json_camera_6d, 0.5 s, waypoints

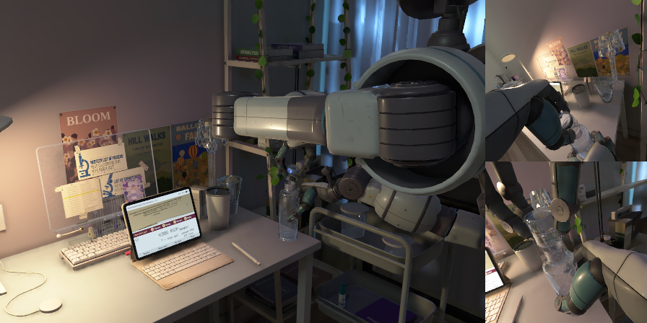R 155 172 1577, -72 69 8, -17 -29 94, 57, tips 22 18 153, 30 95 154, 6 97 154. L 164 28 1526, -18 88 44, 98 17 5, 34, tips 22 -29 153, 30 -85 155, 6 -82 154. Camera 1459, 0 -96 -29
{"right": {"position": [0.155, 0.172, 1.577], "rotation": [-0.673, -0.664, -0.326, -0.170, -0.290, 0.942], "gripper": 0.057, "thumb": [0.022, 0.018, 0.153], "index": [0.030, 0.095, 0.154], "middle": [0.006, 0.097, 0.154]}, "left": {"position": [0.164, 0.028, 1.526], "rotation": [0.032, -0.447, 0.894, 0.983, 0.175, 0.052], "gripper": 0.034, "thumb": [0.022, -0.029, 0.153], "index": [0.030, -0.085, 0.155], "middle": [0.006, -0.082, 0.154]}}

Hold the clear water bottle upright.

{"right": {"position": [0.156, 0.171, 1.577], "rotation": [-0.673, -0.664, -0.326, -0.170, -0.290, 0.942], "gripper": 0.042, "thumb": [0.024, 0.048, 0.147], "index": [0.030, 0.076, 0.151], "middle": [0.006, 0.085, 0.152]}, "left": {"position": [0.168, 0.038, 1.525], "rotation": [0.033, -0.447, 0.894, 0.983, 0.175, 0.051], "gripper": 0.019, "thumb": [0.024, -0.053, 0.147], "index": [0.030, -0.068, 0.150], "middle": [0.007, -0.075, 0.151]}}
